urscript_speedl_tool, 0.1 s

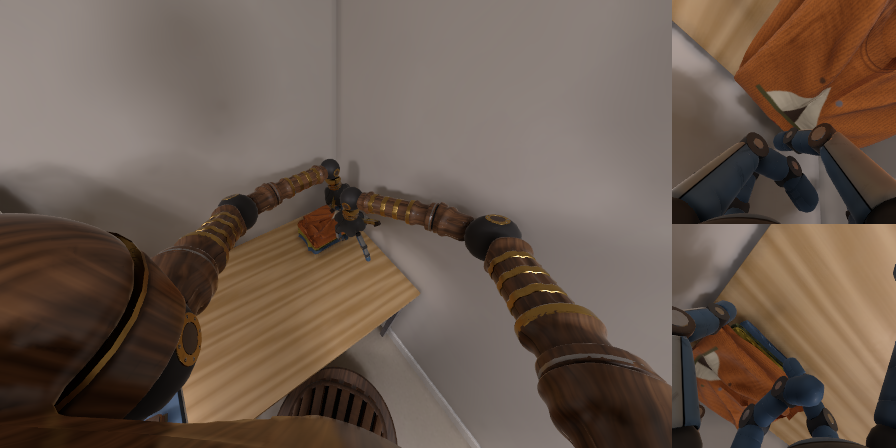R 56 816 607, 1 99 17, -83 10 -55, 77, tips 0 -84 179, 140 0 161, 0 12 179, 26 0 113. L 32 830 790, 20 97 14, -80 25 -54, 25, tips 0 -4 169, -26 0 114, 0 -48 187, -139 0 161. Base. Head 18 50. Camera 953, 0 77 64, 100 0 0

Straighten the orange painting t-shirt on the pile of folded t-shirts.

speedl(in_tool([0.000, 0.000, 0.000, 0.00, 0.00, 0.00]), a=5) # right
rq_move(155) # right
set_thumb([0.000, 0.000, 0.000]) # right
set_index([0.000, 0.000, 0.000]) # right
set_middle([0.000, 0.000, 0.000]) # right
set_ring([0.000, 0.000, 0.000]) # right
speedl(in_tool([-0.002, 0.038, -0.072, -0.07, -0.02, 0.00]), a=5) # left
rq_move(217) # left
set_thumb([0.000, 0.000, 0.000]) # left
set_index([0.000, 0.000, 0.000]) # left
set_middle([0.000, -0.015, -0.003]) # left
set_ring([0.000, 0.000, 0.000]) # left
set_base([0.000, 0.000, 0.00])
set_head([0.00, 0.00])
